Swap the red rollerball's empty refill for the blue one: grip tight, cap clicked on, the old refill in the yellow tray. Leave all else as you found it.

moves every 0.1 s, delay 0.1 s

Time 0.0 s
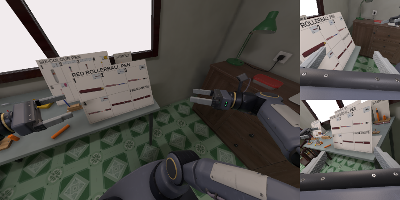C545 R546573334411518542545534582110e565543242 L421570316574517565566501425110e418535216

hold
B501497502
B503489506
B507478511
B511467516
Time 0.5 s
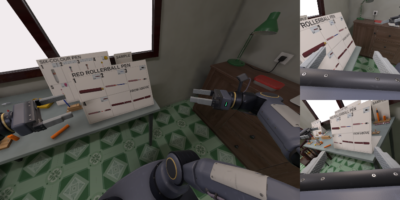C544 R546573334411518542545534582110e564543242 L421570316574516565566501425110e417535216

R502501502 L502500502 B514457521
B516449525
B518443529
B519440530
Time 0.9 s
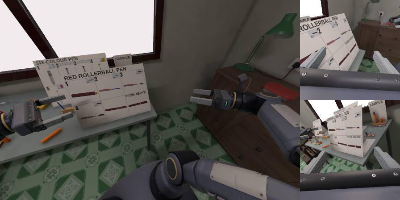C545 R546573334411518542545534582110e562543240 L421570316574516565566501425110e415535214

B520438532
B521438531
B520439531
B519443529
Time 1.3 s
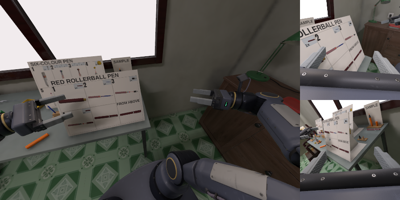C545 R546573334411518542545534582110e562543239 L421570316574516565566501425110e415535214

B516450526
B513458521
B510467517
B507477511
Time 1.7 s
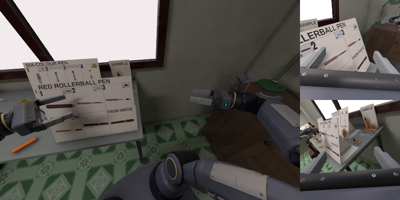C545 R546573334411518541545535582110e563543240 L421570316574517565566501425110e416535214

B504488506
hold
hold
hold
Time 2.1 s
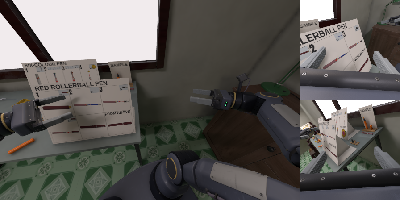C545 R546573334411518541545534582110e565543242 L421570316574517565566501425110e417535215

hold
hold
hold
R485508513501497496460
R469516527502494492460
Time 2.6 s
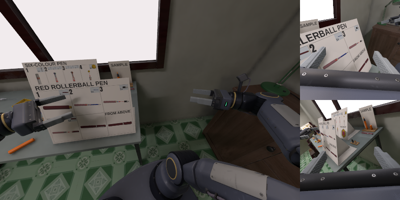C545 R546573334411518542545534582110e565543243 L421570316574517565566501425110e418535216

R461520535503493490460
R460521536504492489500
R461521535503492489460
R460521536503492489460
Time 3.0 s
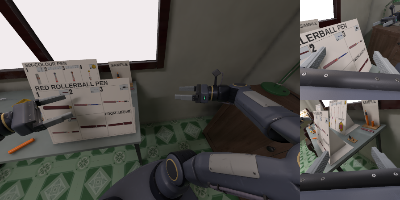C545 R531581348410529533540525588090e566539257 L421570316574517565566501425110e418535215

R461521536504492490460
R461521536504491490469
R461520536503491490500
R460521536503491491500
